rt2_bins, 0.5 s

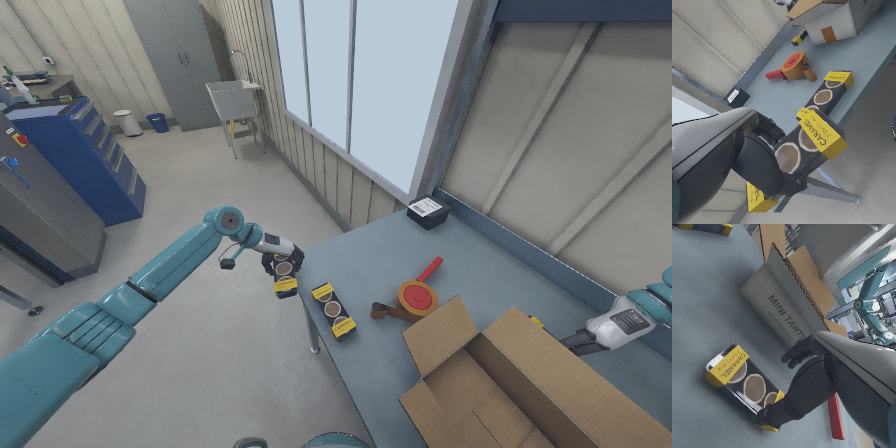R 322 -531 84, 20 8 -98, -38 92 0, 78, tips 15 1 125, 21 93 125, 4 93 125. L 513 147 92, 0 0 -100, -26 97 0, 52, tips 15 -12 124, 21 -78 125, 4 -79 125. Base. Head 0 42. Camera 122 0 619, 74 0 -67, 0 -100 0

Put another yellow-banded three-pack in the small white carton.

0 128 127 85 129 128 132 49 128 128 128 128 128 128 128 128 128 128 128 128 128 128 128 157 128 128 128 128 128 128 128 128 128 128 128 128 128 128
